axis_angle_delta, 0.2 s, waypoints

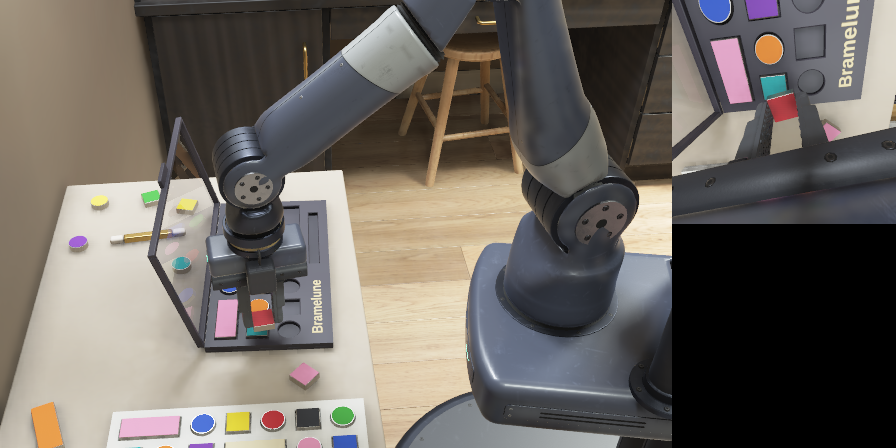R 438 142 52, 0 -1 -100, -94 -34 0, 26. Base. Camera 252 829 781, 10 -76 -64, -99 -13 -1

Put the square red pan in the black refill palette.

position: -1.5 -3.6 -0.5; rotation: 0.00 0.00 -1.00 6.3; gripper: 2.1
